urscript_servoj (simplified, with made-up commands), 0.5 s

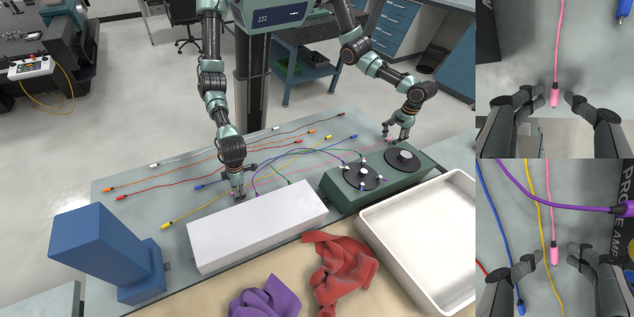R joints 22 15 67 14 -90 -5, 531 -358 872, 0 0 -100, 100 -2 0, 36, tips 0 -27 146, 12 26 147, -12 26 147. L joints 26 18 60 16 -88 -9, 543 391 871, 0 0 -100, -100 1 0, 28, tips 0 23 145, 12 -22 146, -12 -22 147. Torso joints 861. Base. Camera 945 -492 1571, -61 22 -76, 37 93 -3
right: servoj([0.3892, 0.2581, 1.1749, 0.2363, -1.5747, -0.0797])
right: rq_move(183)
right: set_thumb([0.000, -0.027, 0.146])
right: set_index([0.012, 0.026, 0.147])
right: set_middle([-0.012, 0.026, 0.147])
left: servoj([0.4593, 0.3084, 1.0461, 0.2755, -1.5285, -0.1658])
left: rq_move(199)
left: set_thumb([0.000, 0.023, 0.145])
left: set_index([0.012, -0.022, 0.146])
left: set_middle([-0.012, -0.022, 0.147])
set_torso([0.861])
set_base([0.000, 0.000, 0.0000])

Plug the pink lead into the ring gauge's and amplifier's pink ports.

right: servoj([0.3941, 0.2537, 1.1483, 0.2308, -1.5519, -0.0842])
right: rq_move(199)
right: set_thumb([0.000, -0.022, 0.145])
right: set_index([0.012, 0.021, 0.146])
right: set_middle([-0.012, 0.021, 0.147])
left: servoj([0.4656, 0.3029, 1.0169, 0.2689, -1.5037, -0.1705])
left: rq_move(212)
left: set_thumb([0.000, 0.019, 0.145])
left: set_index([0.012, -0.019, 0.146])
left: set_middle([-0.012, -0.017, 0.146])
